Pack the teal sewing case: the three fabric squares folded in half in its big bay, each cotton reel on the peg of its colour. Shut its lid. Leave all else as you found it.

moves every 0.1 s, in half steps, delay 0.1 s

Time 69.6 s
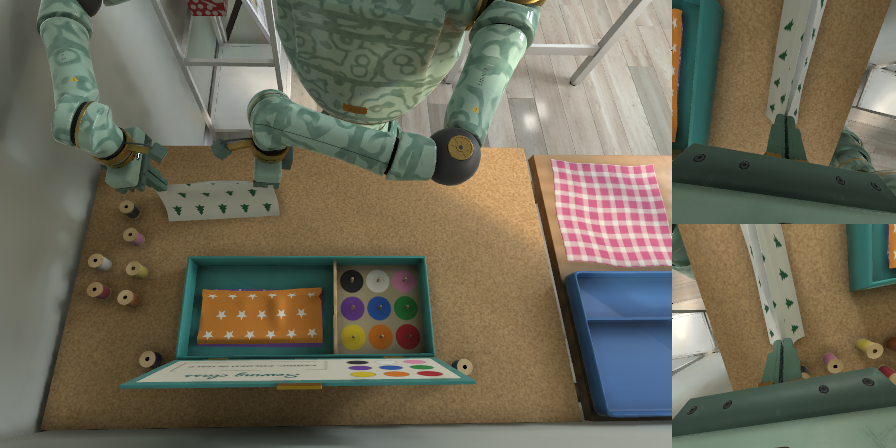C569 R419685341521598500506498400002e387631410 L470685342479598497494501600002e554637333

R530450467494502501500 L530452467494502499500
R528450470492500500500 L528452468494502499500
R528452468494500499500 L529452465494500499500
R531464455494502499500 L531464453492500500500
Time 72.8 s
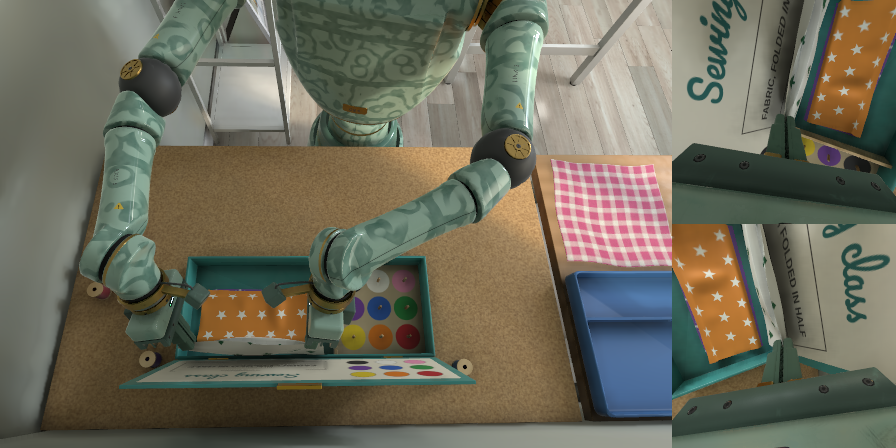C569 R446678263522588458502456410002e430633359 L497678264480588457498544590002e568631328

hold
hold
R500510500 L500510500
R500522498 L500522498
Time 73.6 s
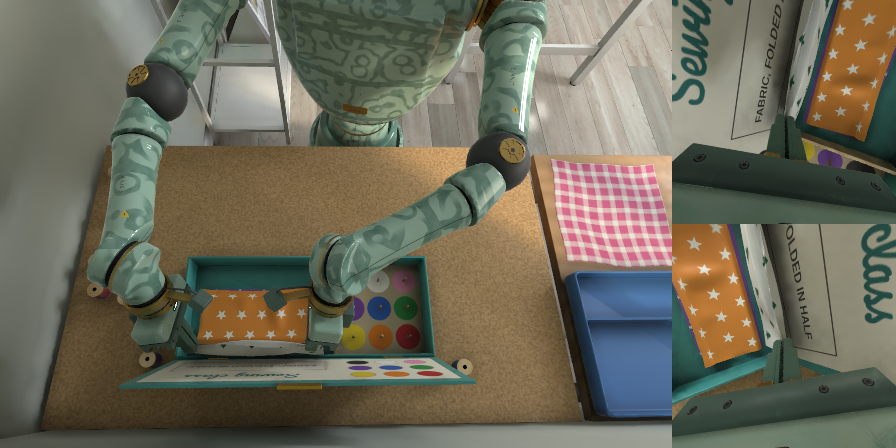C569 R446684263522588458502457410002e431636359 L497684263480588457498544590002e568634329

R499502523500500502500 L499502525
R499502525502500502500 L501502524502500500500
R501502524 L501502524
R499504525502500500500e477514515 L501502524502500500500
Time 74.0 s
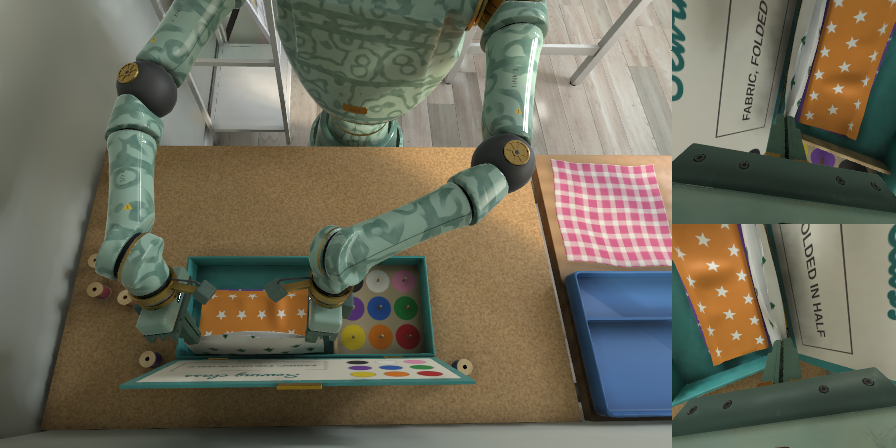C569 R446685268521589458502457410002e424638363 L497685268480588457498543590002e571634328

R499510525504500499500 L499510525504500499500
R501518524504500499500 L499520525504500501500e507518503
R501522526504500499500 L499524527504500501500e509522502
R501524526506500499500 L501522524504500501500
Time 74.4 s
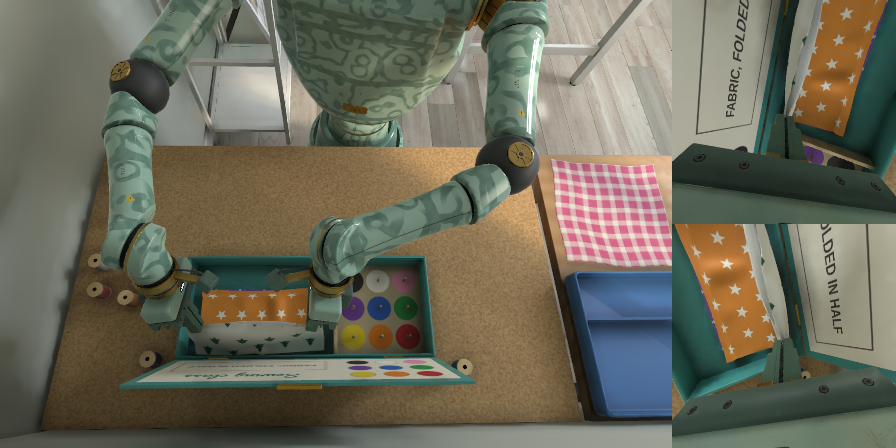C569 R446688273521589460502459409002e420641366 L497689273480589460498541591002e573637329

R499524527 L499522527506500499500
R499522525504498499500 L501522524506500499500
R499522527506498501500 L499522527504500501500
R501522526506500501500 L501522524504500501500
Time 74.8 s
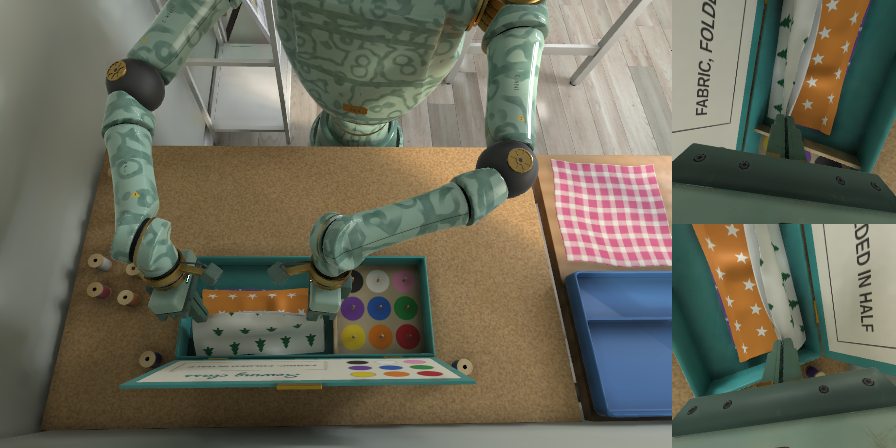C569 R446694278522591464502463407002e417644369 L497694278480591463498537593002e574640329

R501520524 L501520522504500499500
R500518520502500500500 L500518520504500499500
R500518518504500499500 L498518521
R500516518 L500518520502500502500
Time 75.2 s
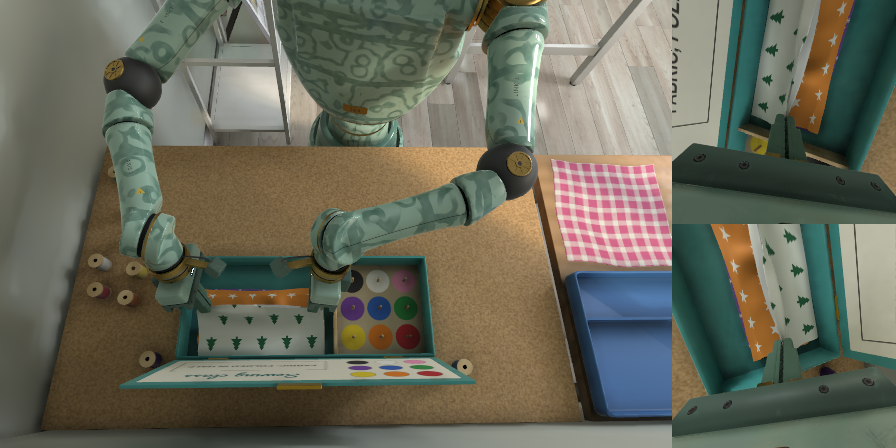C569 R446698283521592466502465406002e415646372 L497698283480592465498535594002e575642329

R500516518502500500500 L502516520
R500518520502500500500 L500516518504500499500
R500518520504500501500 L500518518
R500516518 L500518518502500500500
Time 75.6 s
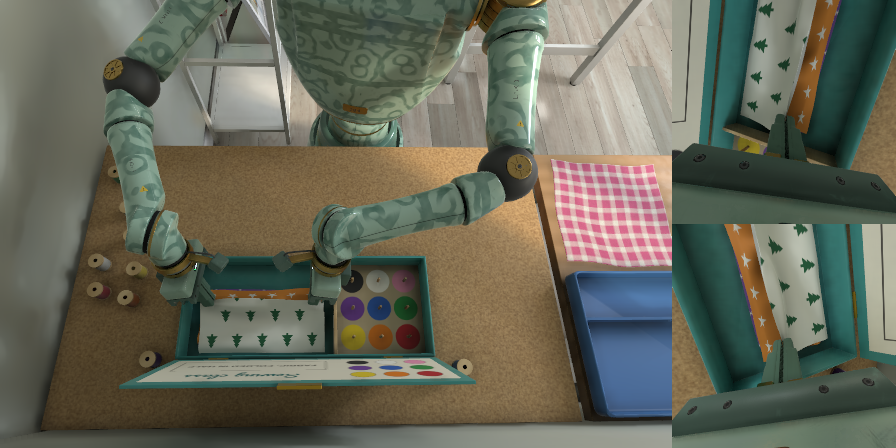C569 R446702287522592468502467406002e413648374 L497702287480592467498533594002e575645330

R500516518502500500500 L500516518502500502500
R500516518502500500500 L500514518
R501510512502500500500 L501508512502500500500
hold
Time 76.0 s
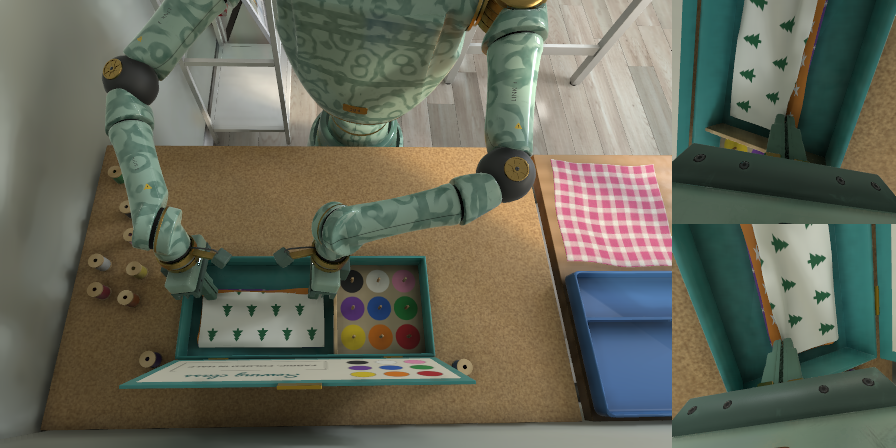C569 R445706290521593470502469405002e412650376 L497706290480593469498532595002e576647330

hold
hold
hold
R499498506 L499500506
R501500512 L501502512
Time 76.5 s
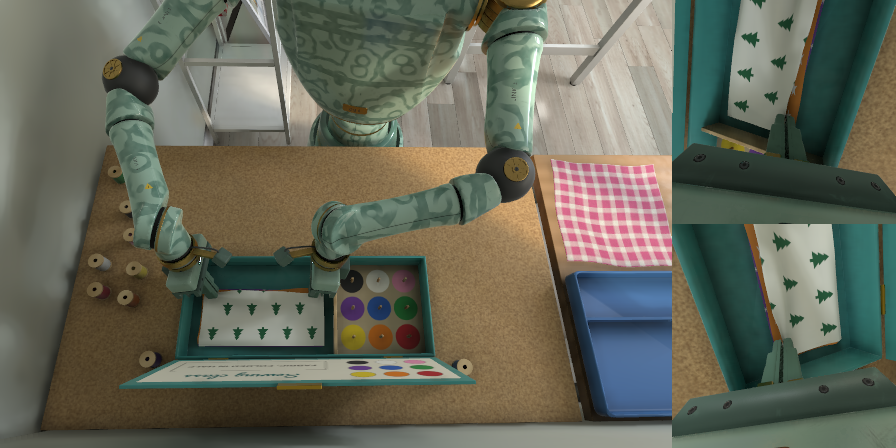C569 R446706291521593470502469405002e411650376 L497706291480593469498531595002e576647330

R499502516 L501502516
R501502514 L501502514
R502500508 L500500508
hold
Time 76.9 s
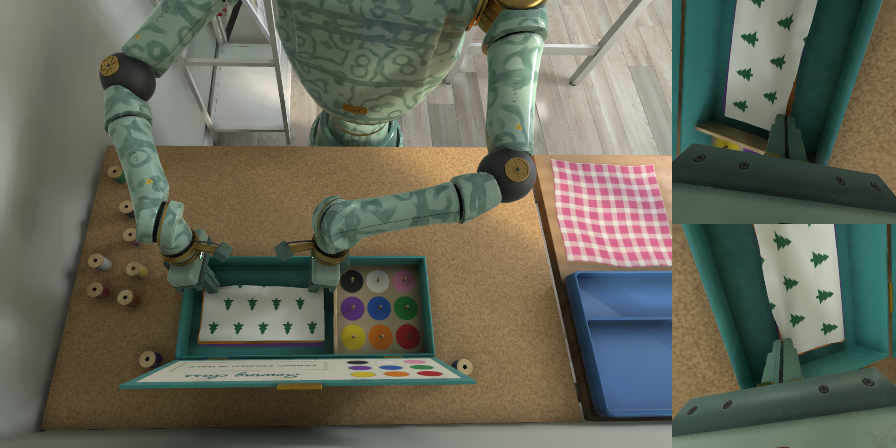C569 R446706293521593470502469405002e410650378 L497707293480593469498531595002e577647330

L500498502
hold
R500498502500500500511 L500500502500500500511
R499500506502500500500 L501500504502500500500
R498500511504500501513 L500500510504500501505
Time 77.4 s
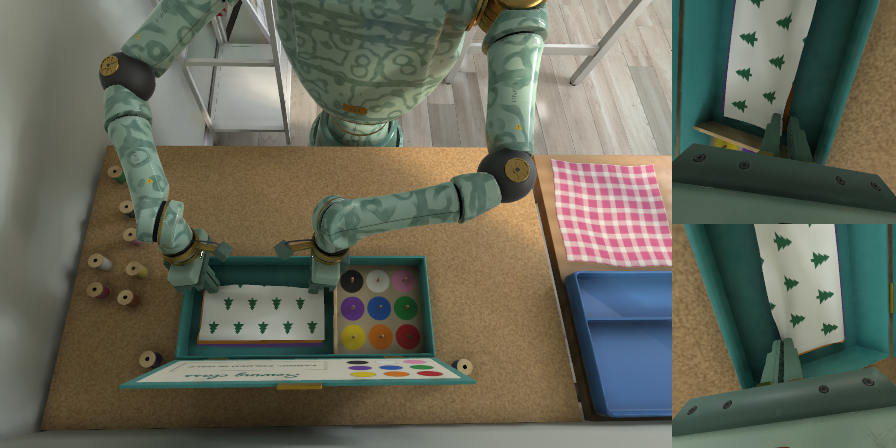C569 R445707294521593471502470405013e409650378 L497707294480593470498531595013e577647330

R501500512508500500500 L501498512506500501500
R501498512510500500500 L501500512510500500500
R500498510510500500500 L500498510512500499500
R500498510510500500500 L500498510512500499500
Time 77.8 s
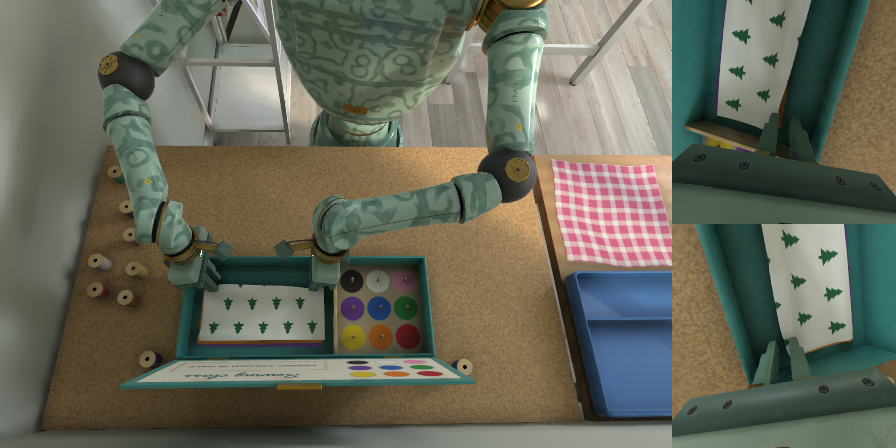C569 R445707296521595477502476403016e410649377 L497707296480595476498524597016e577647330

R500494508510500500500 L500492508510500500500
R501488506511500502504 L499488506508500500503
R501486506511500502500 L499486506508500500500
R499484506510500500500 L501484506510500500500
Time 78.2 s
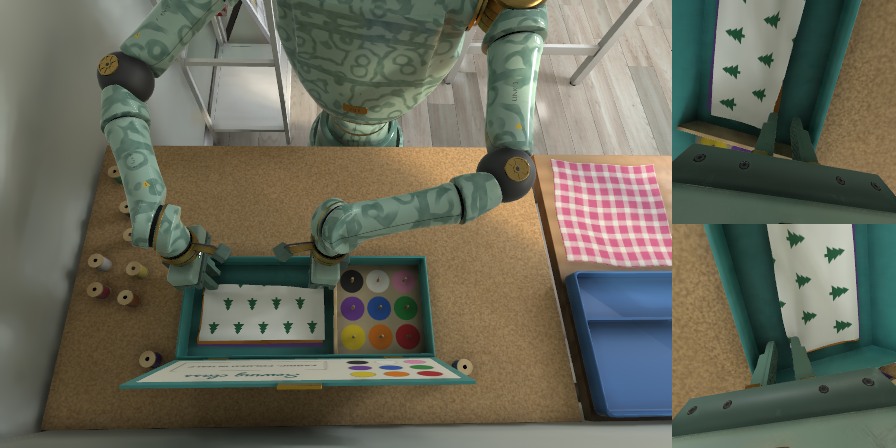C569 R446705297521597485502484401020e411646375 L496705298480596483498517599019e576646330

R499476506508500500500 L501476506508500500503
R499468504506500501504 L501468504506500501505
R501464506506500501500 L501464506506500501500
R502462508508500500506 L502464508508500500505
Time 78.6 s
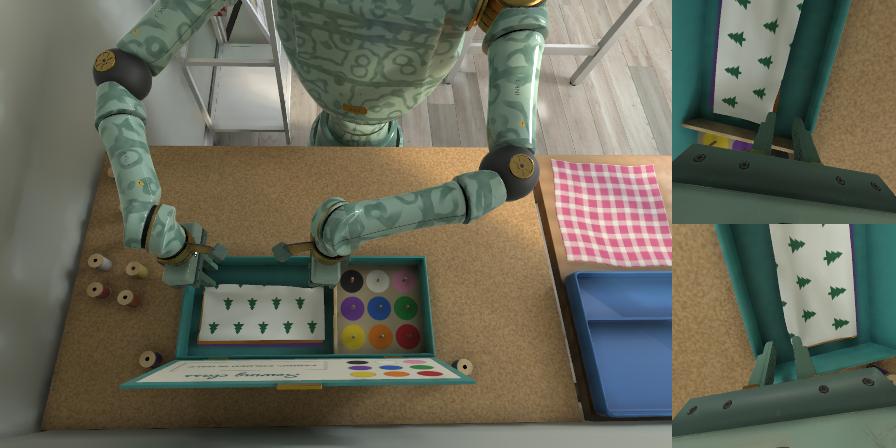C569 R445699298521597490502489401024e411642373 L497699299479597489498511599024e576642329

R501458514508500500500 L501456514508500498500
R498450521506500499505 L500450520506500499506
R499444525506500499500 L499446527506500501500
R499448525506500501500 L501450524506500501500
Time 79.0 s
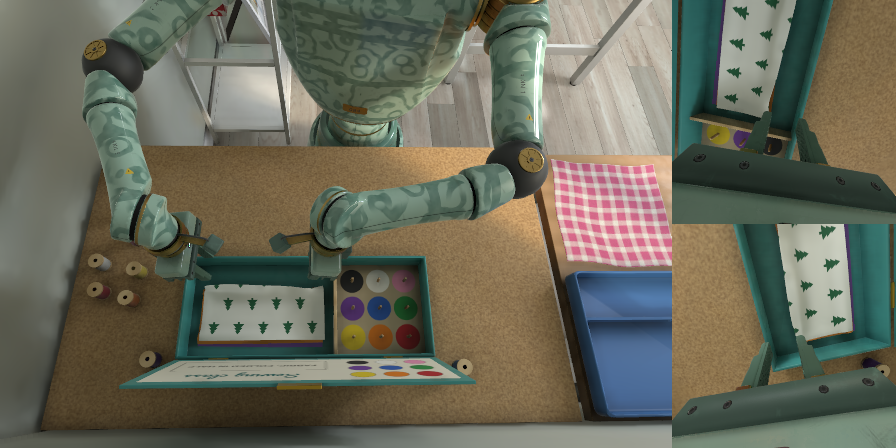C569 R445688302521598495502494400035e409636374 L496689303479598494497506600035e577637328

R501468516504500501500 L501468514
L499490506502502500500
R500500502502500500500
hold
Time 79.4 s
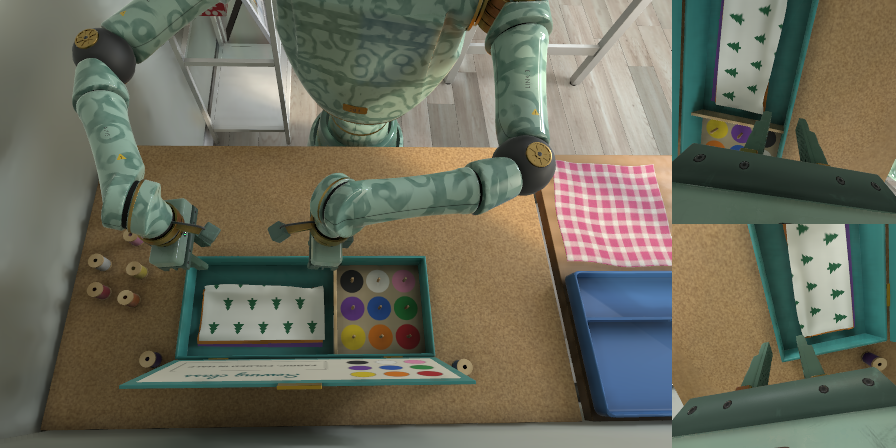C569 R445684304521598497502496400035e408634374 L496685304479598496498504600035e577634328

L500498502
R495498505500502500500 L496498503 B501501502
R486500511 L487498507 B501502505
R481500516500504500500 L480500510500502500500 B502503508
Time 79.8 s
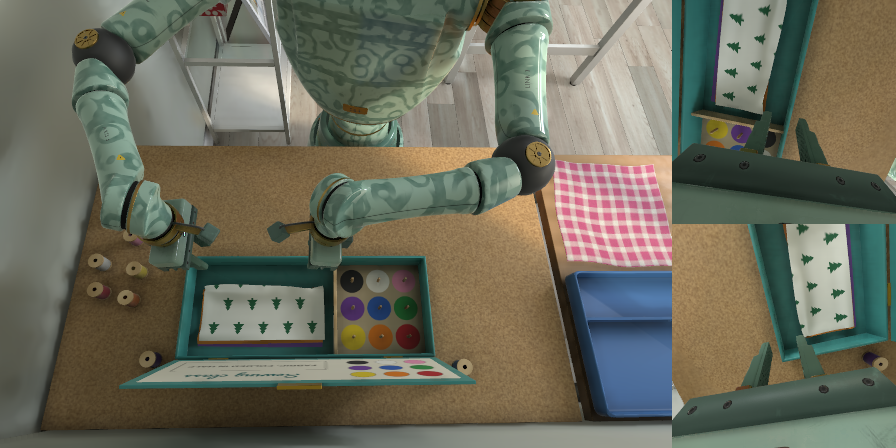C569 R445684304521598497502497400035e408634374 L496685305479598496498504600035e577634328

R474498524500504500500 L475500515500506500500e476508503 B504504511
R467498529500506500500e472508532 L467498519500506500500 B505505514
R461500532500506500500 L461500520500506500500 B505506516
R456500536500508500500 L455498524500508500500 B505507518
